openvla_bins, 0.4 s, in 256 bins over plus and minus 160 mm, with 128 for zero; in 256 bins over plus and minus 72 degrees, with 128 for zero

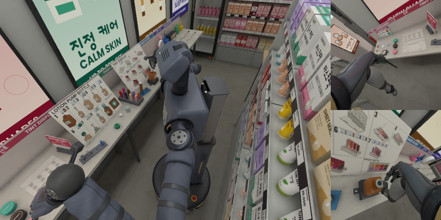R -117 -378 1422, 1 66 75, -46 -67 58, 0, tips 18 35 106, 19 54 108, 7 44 67, -10 42 60, -21 40 54. L -317 288 495, 3 69 72, 100 -7 3, 96, tips 15 12 123, 21 -106 124, 4 -106 125, -13 -107 122, -28 -104 102. Base. Camera 1731, -3 -69 -72

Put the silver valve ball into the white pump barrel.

128 131 131 128 128 128 0 128 128 128 128 128 128 128 128 128 128 128 128 128 128 128 128 128 128 128 128 128 255 128 128 128 128 128 128 128 128 128 128 128 128 128 128 128 128 128 128
